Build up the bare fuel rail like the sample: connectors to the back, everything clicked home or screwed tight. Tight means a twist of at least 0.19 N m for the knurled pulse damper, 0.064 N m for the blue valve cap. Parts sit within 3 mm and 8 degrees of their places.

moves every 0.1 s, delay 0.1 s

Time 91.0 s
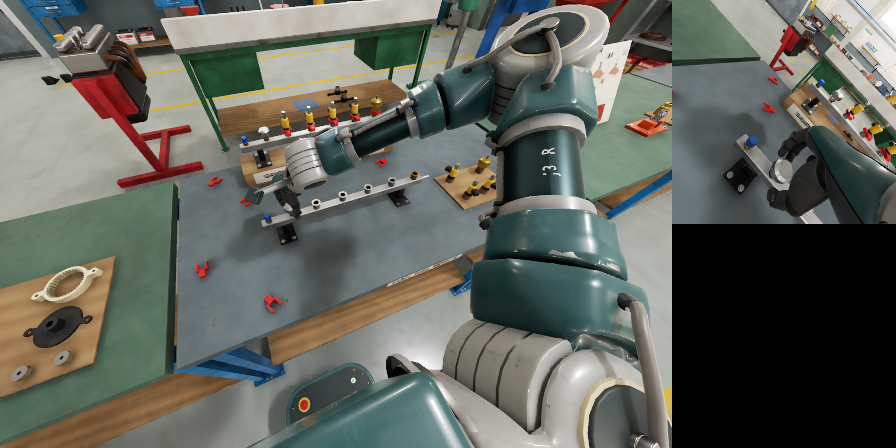C554 R468610346501600500427501568045t515517624i524577625m506577625r490541565l478540558e561523323

R499499500500472501500
R499499500499475500500l500500501e506506500
R498499499500475500500e513525504
R498500498500473501500e516544507
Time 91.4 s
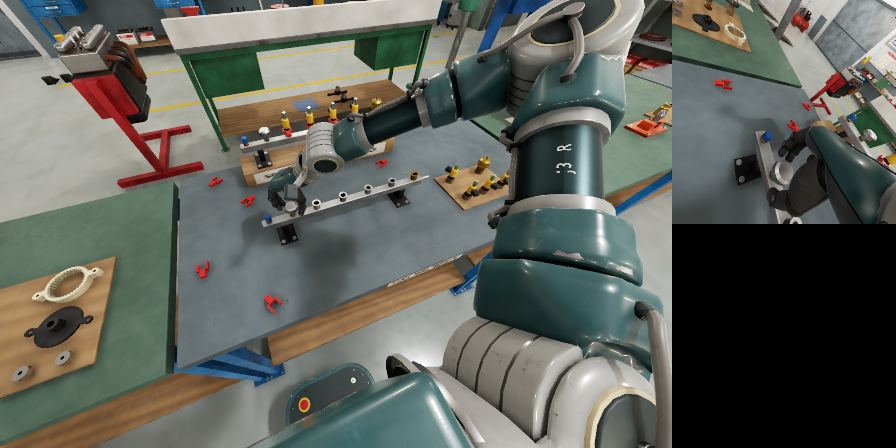C554 R468609346501600500405501531045t515517624i524577625m506577625r490541566l479539559e564526323

R499500498499470501500e513549507
R500499498499468500500
R499499498500466500500
R499499498500458500500
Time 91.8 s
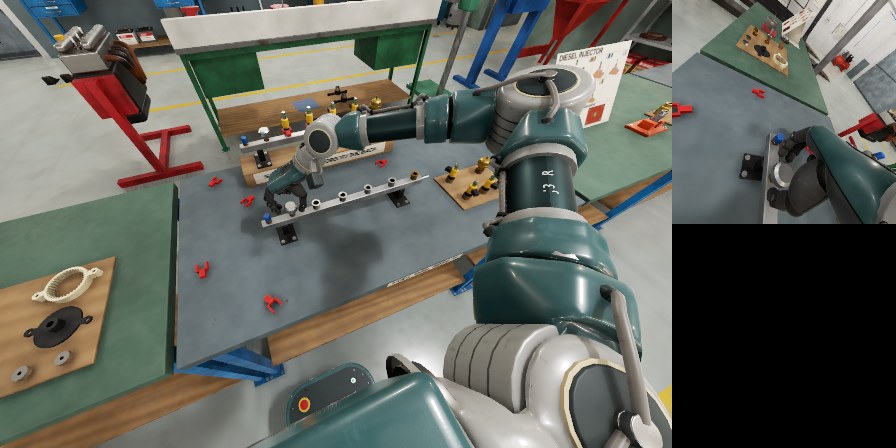C554 R468609346500600500401500488045t515517624i524577625m506577625r490541566l478539560e565542326

R500500499500451500500e471521511
R499499499500446500500
R499499499500443500500e450510511
R500500499500442499500
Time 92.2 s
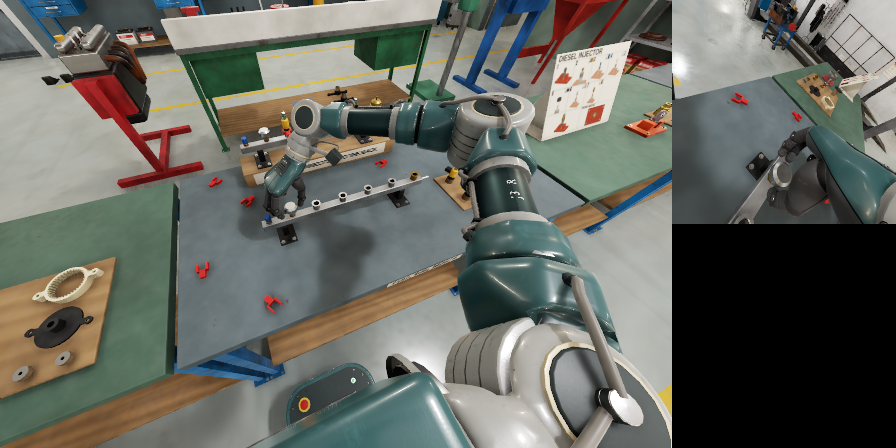C554 R468610346499600500435500424045t515517624i524577625m506577625r490541566l478539560e550550331

R500499499500442499500e445501504
R500499500500443499500
R501498500501444499500e452496499
R501499500501453498500
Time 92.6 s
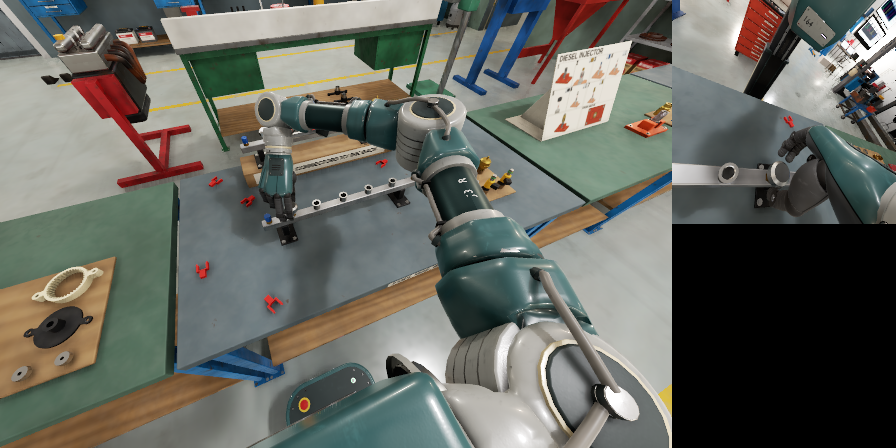C554 R469610346498600499514499401045t515517624i524577625m506577625r490541566l478539560e530550332

R501499500501465498500e473492497
R501500500501481498500
hold
R500499499501499500500
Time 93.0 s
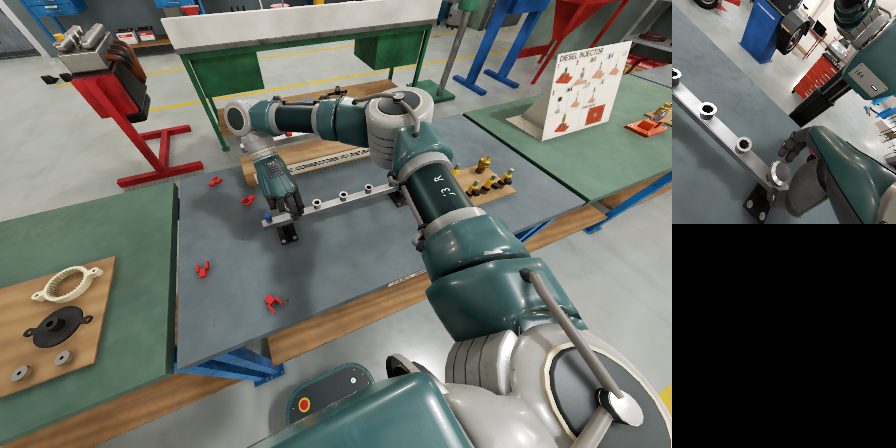C554 R469609346500600499554499416045t515517624i524577625m506577625r490541566l478539560e523547331

hold
hold
Rt500502500i500498500m500498500
R499500499500501499500t500505500i500496500m500495500
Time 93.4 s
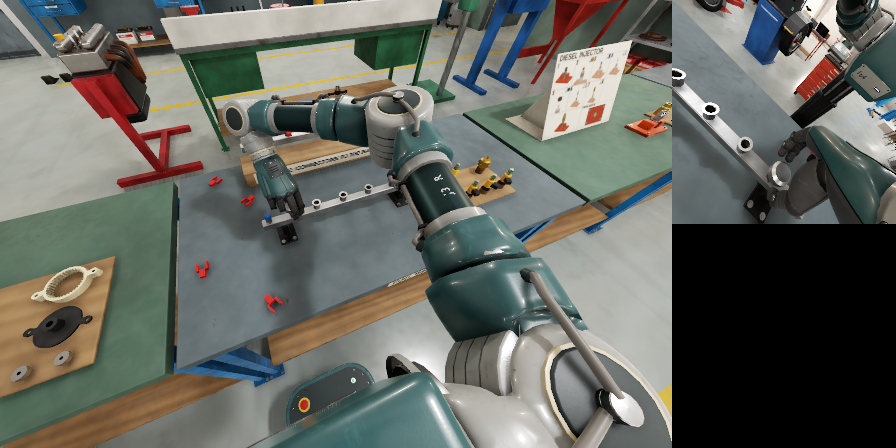C554 R469609346499600500554500416044t515517624i524577625m506576625r490541566l478539560e523547331

Ri500496500
R500500498500501500500t499505500i500496500m500495500
R500499498501502500500t499504500i500496500m500495500
Rt500504500i500496500m500495500
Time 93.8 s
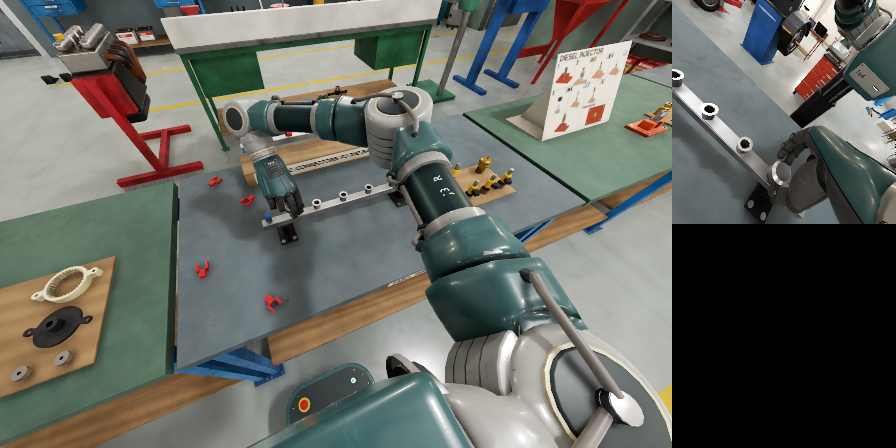C554 R469609346500600500553500415033t515522625i524571625m506569625r490541566l478539560e524547331

R499499499500501500500t500499500i500496500m500495500
R499499498500501500500i500496500m500498500
R500500498500502500500i500496501m500500499
Ri500496500
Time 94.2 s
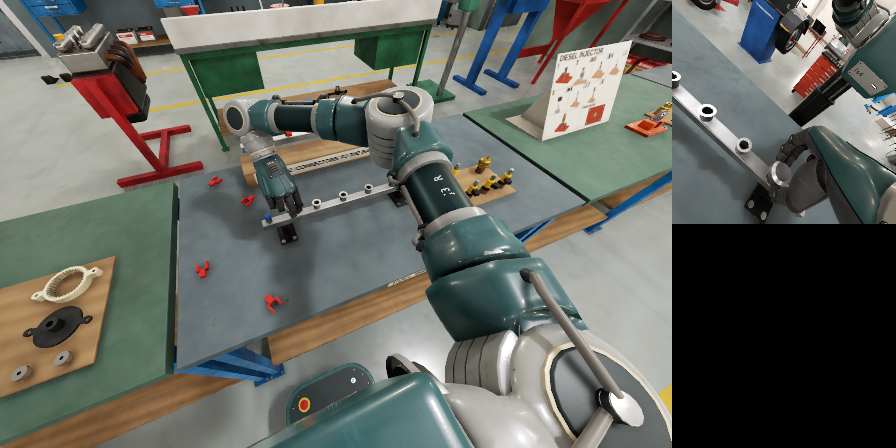C554 R469609346500600500551500414031t515521625i524567626m506567625r490541566l478539560e524547331

R499500499500501500500t501507499i500498499m500497499
R499499499500503500500t502517496i499494498m500492498r500500498l501500498
R499499499500513500500t502522494i498491497m500489497r500500497e505498500
R499500498501525500500t502520495r500500497l501500497
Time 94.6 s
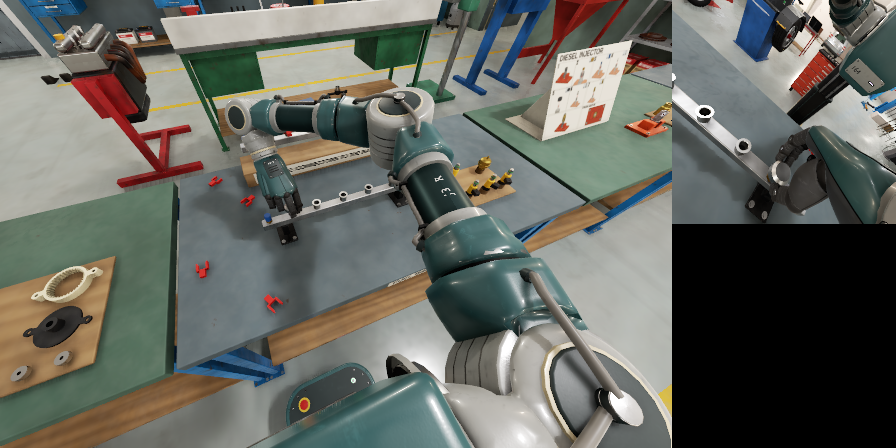C554 R469609346500600499543499410027t515525624i524566625m506566625r490541564l479539558e525547331

R499500497501540501500i498490497m499489496r500500497
R499500497501552501500r500500497l501500498e539504503
R499500497501557501500t500520495r500500497l500500498
R499501497500558500500t501523493i499489497m500489496r500500497l500500498e551499497
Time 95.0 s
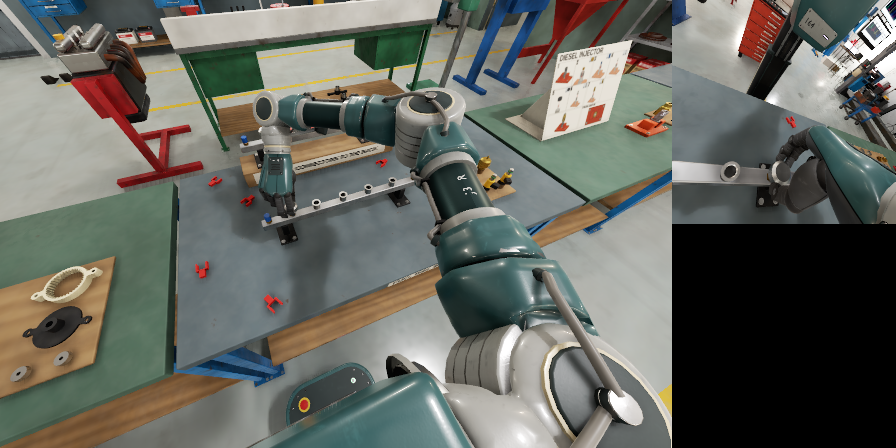C554 R469609346500600501474501403026t515524624i523565625m506565625r490540561l479540555e541548332

R499501497500558501500t501526492i499488497m500488496l500500498
R498501497501557501500t503529490i499488496m500487495r500501497l500501498e549490490
R499501497501554501500l500501498
R499502497500549500500
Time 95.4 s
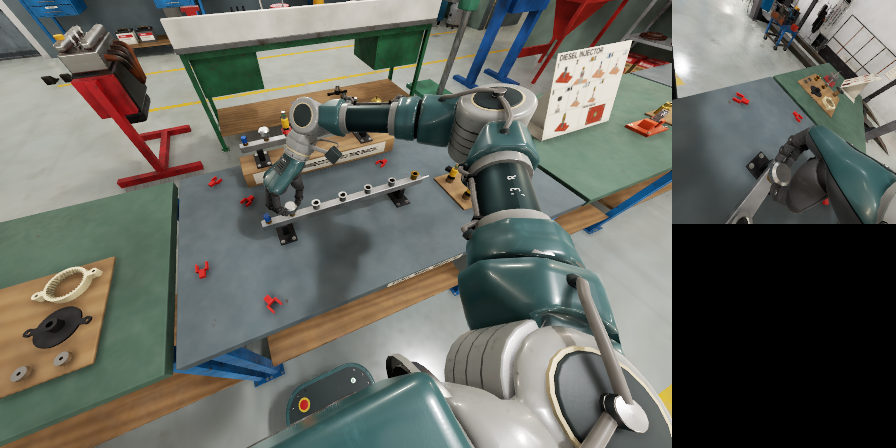C554 R468609346500600501411500455026t513524624i524564625m506565625r490541557l478540552e561543328

R499502497500542500500r500501499l500501499e519479491
R500501497501534500500
R500502497501528500500e503470493
R500502497501526500500t506529491r500501499
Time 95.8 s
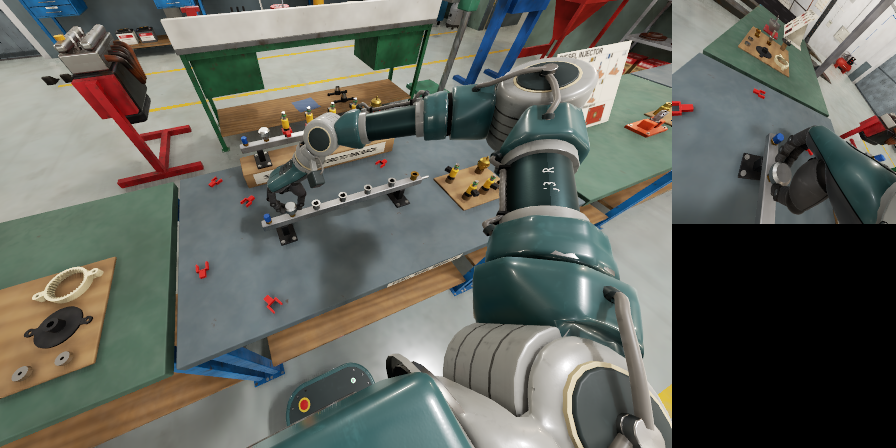C554 R468609347499600500400499508025t513524624i524564625m506565625r490542557l478541551e566533324

R500502497501525499500e496480496
R501502497500526499500e500497499
R501502497500527499500e504511502
R500502497501527499500e504521504
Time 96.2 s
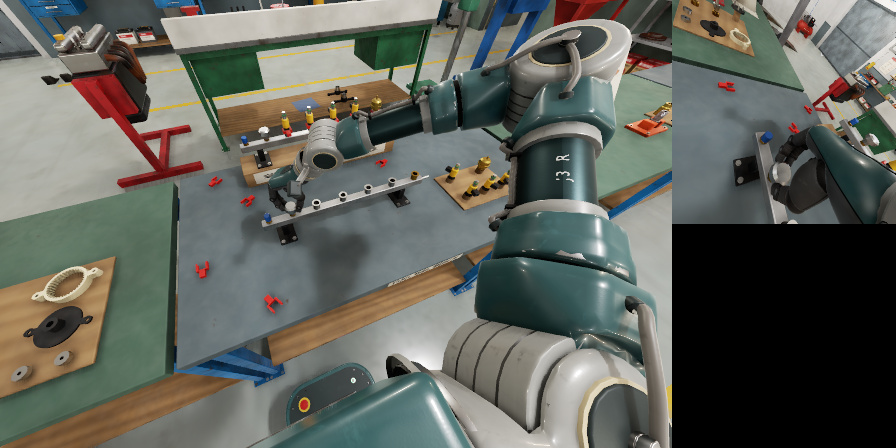C554 R468609346499600499411500545026t513525624i524565625m506566625r490543556l478541551e566529323

R499502497501528499500t506528491m499485494e501527506
R499502497501537499500e493531509
R500501497501548499500
R500501497501555499500
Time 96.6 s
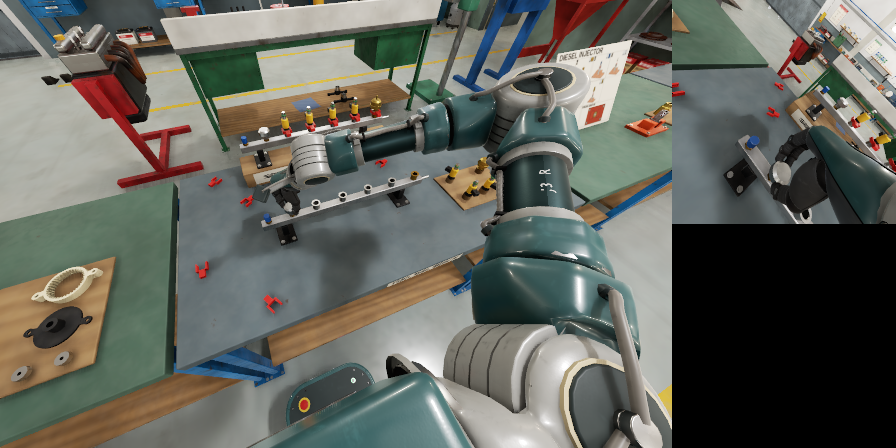C554 R468609346499600499448500585025t514525624i525565625m506566625r490543556l478541551e562540327

R500501497502558499500e450503513
R500500497502558499500e445499510
R500500497501558499500e444499506
R500500497500558498500e448501503
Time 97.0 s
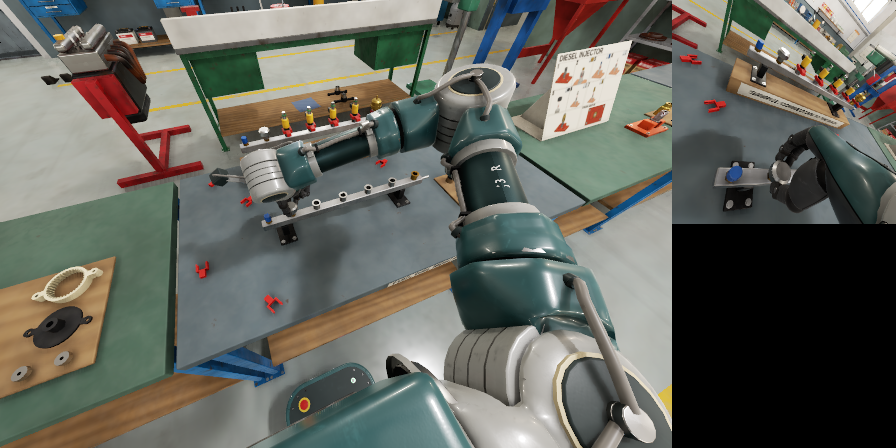C554 R469609346498600500531501595026t514526624i525566625m506567625r490543556l478541551e542540331

R501500497500558498500e448485497
R501500497501550498500t508526491i497486496m499483493e455476493
R502499497501539498500e466479492
R502499496500524499500t513526492
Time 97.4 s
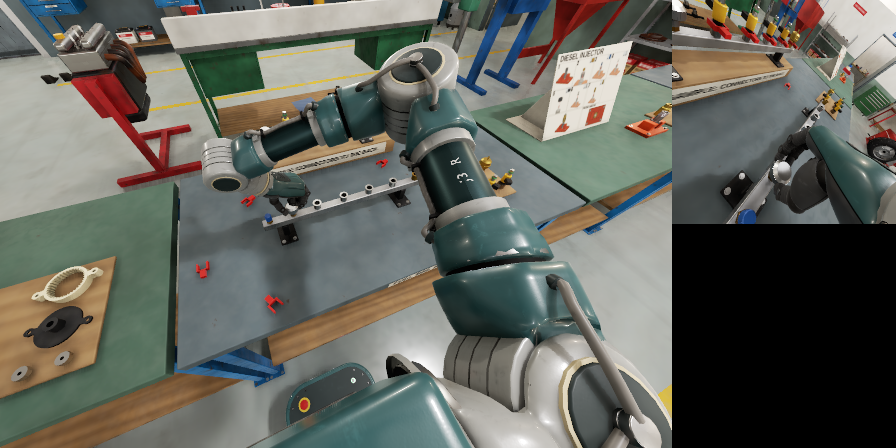C554 R469610346499600500586501551024t509526623i526565625m505566625r490543556l478541551e525532329

R501499498500510499500
Rt513526491i495484495m500486494
R500499499
Rt513525492i496486495m500488495
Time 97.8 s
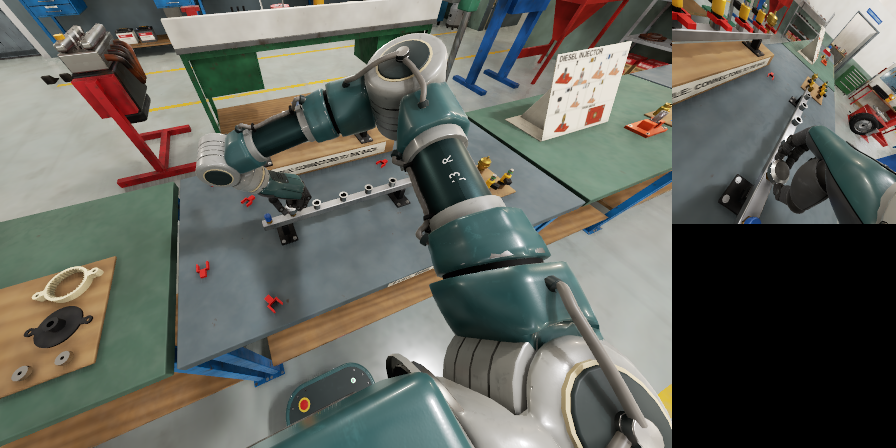C554 R469610345500600500590500544024t511526624i524566626m505563624r490543556l478541551e523532329

R499499499500499500500t505511498i499493498m500495498e498497499
R499499500500497500500t499500500i501500500m500501500
R499499500500494500500t499499500i501500500m500502500
R499499500500491500500t499499500i501501500m500503500
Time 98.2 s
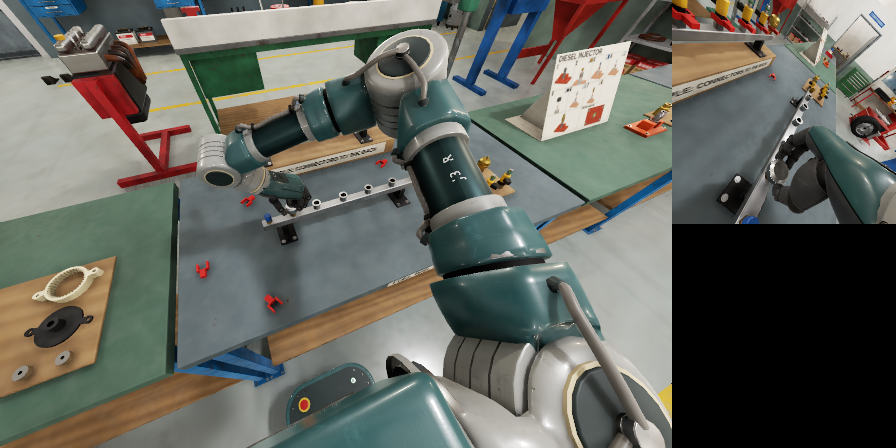C554 R469610346500600499588500548027t510524624i525568626m505564625r490543556l478541551e523531329

R499500499500484500500t500499499i501501499m500503500
R500500499500477499500t500497499i500503499m500504500
R500500499500466499500t502492500i499509500m500511500r500500503l500499501e519491500
R499500499500455500500t504494501m501509501r500499504l501498505
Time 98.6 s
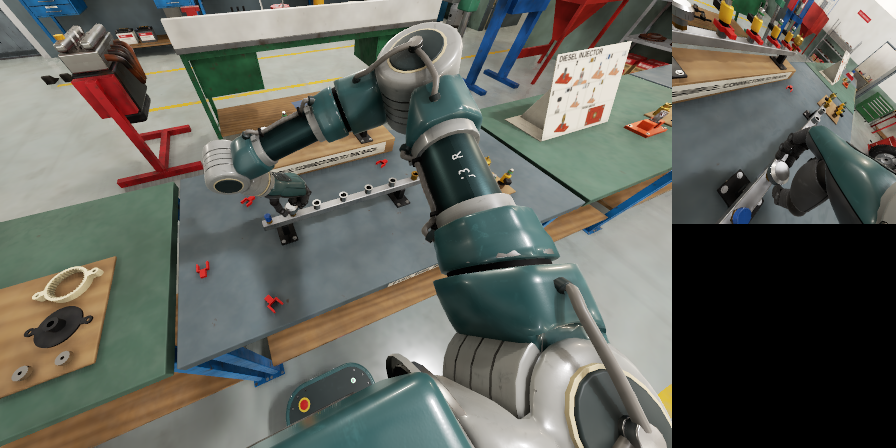C554 R469610346501600500565500576037t510520623i526572625m505571625r490543557l478541552e528529329

R499499498500456500500i498505501r500498507l500499504e532490499
R500500497500465500500i499501500r500499504
R499500498500479500500t501500500i499500500r499501503l500500502
R499500499500492500500t501500500r500500502
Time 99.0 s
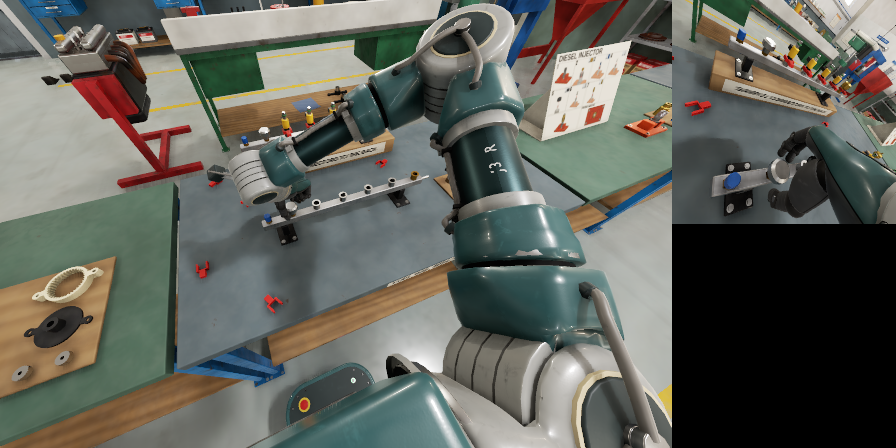C554 R469610346500600500519500598045t514516624i524577625m506577626r490541563l478540556e538526328

Rr500500502
Rl500500502
Rr500499501
Rr500499501
Rr500499501l501500501
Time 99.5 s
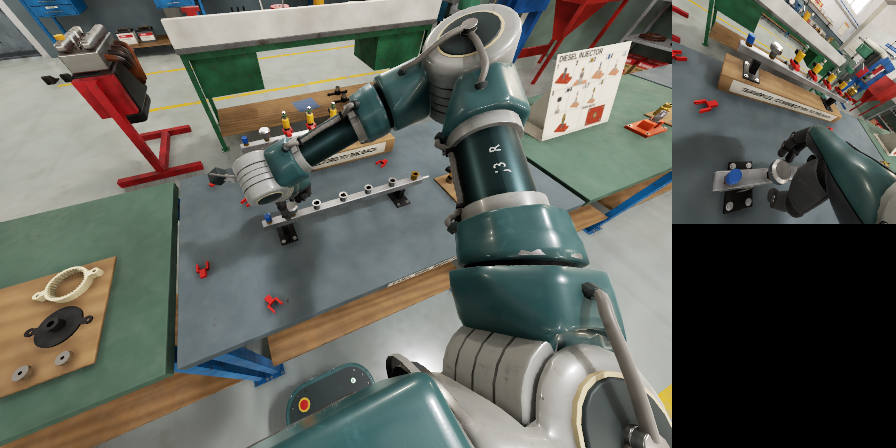C554 R469610346500600500518500598045t514516624i524577626m506577626r490540566l478540559e539526328

R500500499
Rl501499501
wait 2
Rt501504500i500496500m500496500
R500500498500501500500t501505500i500495500m500494500
Rt500505500i500495500
R499499499500501500500t500504500i500495500m500494500
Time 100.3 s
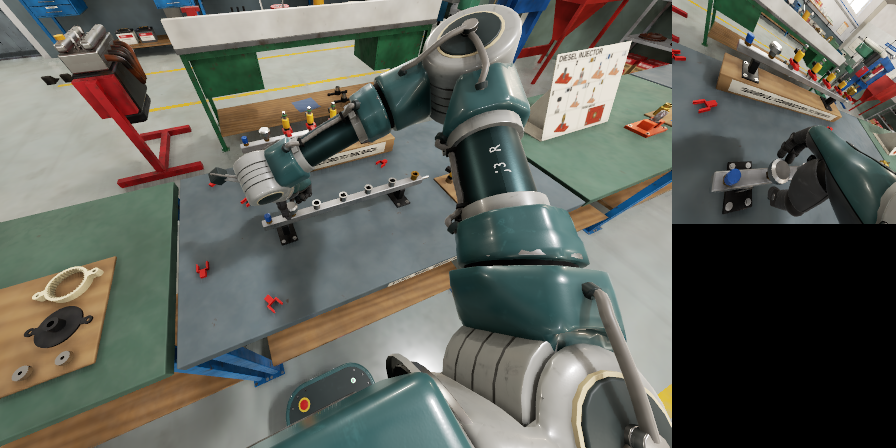C554 R469610346500600500519500598037t515520624i524573626m506572626r490540566l479539560e539526328

R499499499500502500500t500504500i500495500m500494500
Rt500504500i500494500m500494500
R499500498500501500500t500504500i500499500m500494500
R499500498500501500500t500507499i499495499m500496499
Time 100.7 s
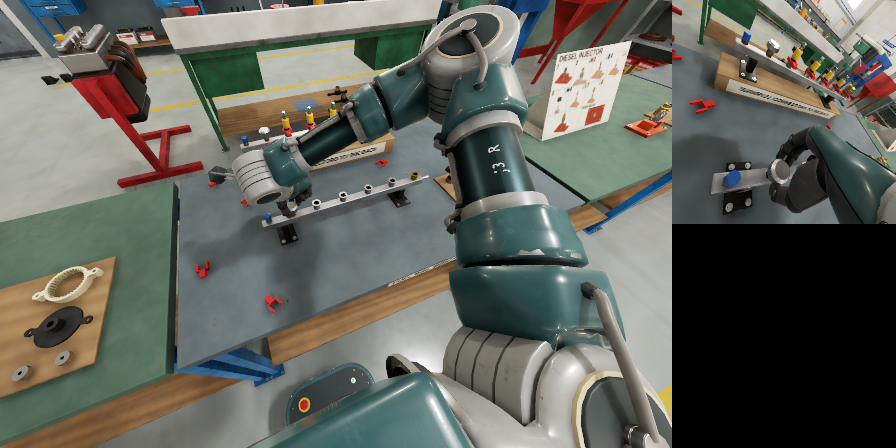C554 R469610346500600500521500598029t515523625i524568626m506566626r490540566l479539560e539526328

R499500498500501500500t502522493i498488496m500490495r500501498l500500498
R499500498500501500500t504535486i497481493m500483491r500500497
R499499498500501500500t503530489i498483495m500485493r500500497l501500497
R499499499500501500500t503526491i498485495m499487494r500500497
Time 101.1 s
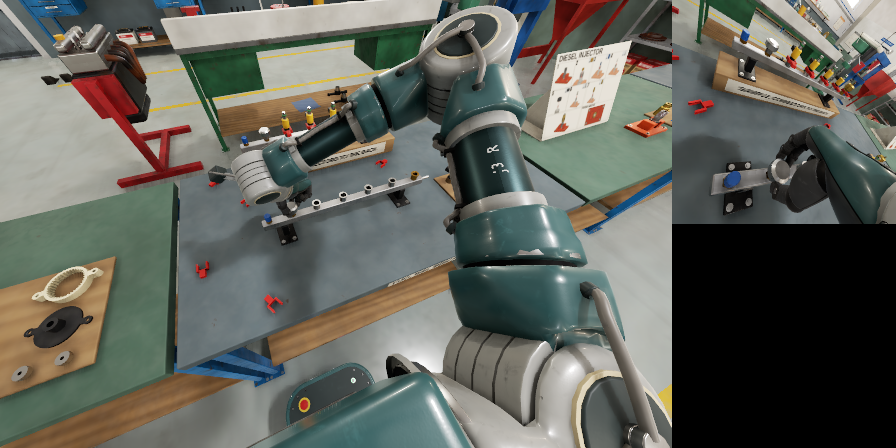C554 R469610346500600500523500597025t515526624i524568625m507565625r490540564l479539558e538526328

R499499499500502500500t503528490i498484495m499486494r500500497l501501497
Rt503527490m499487494r500500497
R499499499501505500500t504526491i498485496r500500497l500500498
R499499499501509500500r500500497l500500498
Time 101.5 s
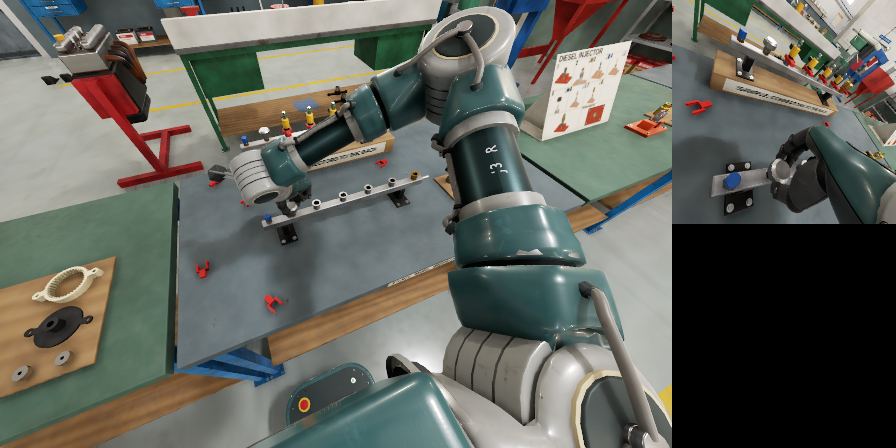C554 R469610346500600500525500597025t514526624i524567625m506565625r490540560l479540555e537526328

R499499499500513500500t505528490i497484495m500487494l500500498e488500500
R500499499500517500500t506532487i497483494m500485493r500501498l500501498
R500499498501519500500t508535485i497481493m500483492
R500498498500520500500t511537484i497481493m499481491l500501499
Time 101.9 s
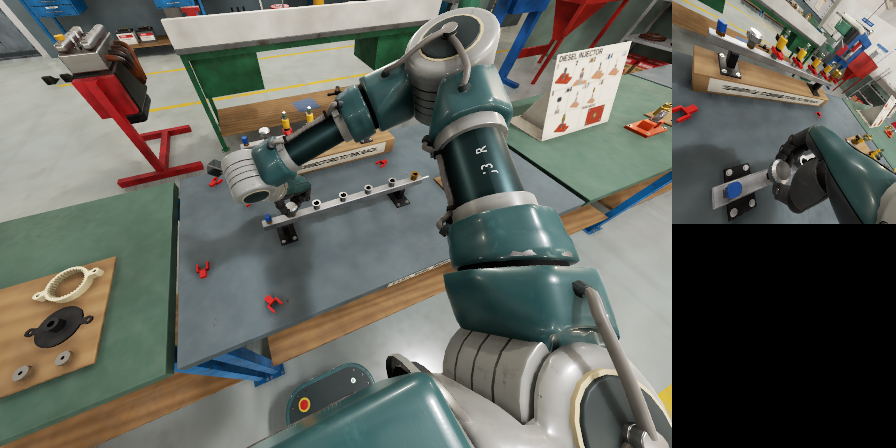C554 R469610346500600500545500589024t510527623i524566625m506565625r491541557l479540552e532527329

R500498498500520500500r499501499l500501499
R500498498500520500500t515536484
R500498499501520500500e486503499
R500498499500520500500t518536484i495481493m501483492r500502499l500501500
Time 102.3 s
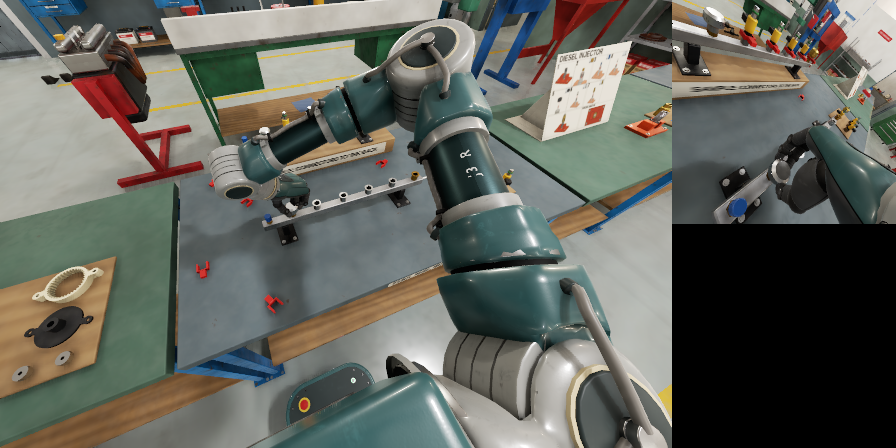C554 R469611346500600500569500573021t506528623i526566625m505563624r490541556l478541551e527529328

R499497499500520500500
R498498501500520500500t518535484i495479492m500488494
R497498502501516500500
R497497503501512500500t518535484m499491496
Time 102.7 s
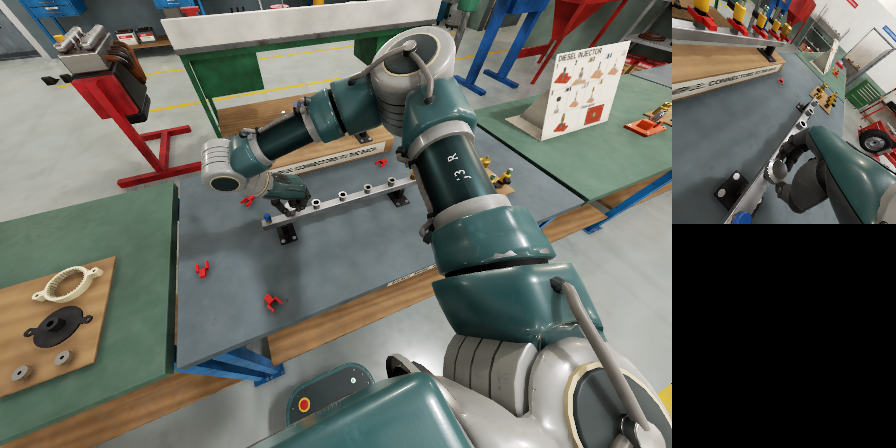C554 R470610345500600499586500551016t508530622i523566625m505557622r490543556l478542551e522532329

hold
R497497504t520534484m500494498
R497497504501501501500
hold
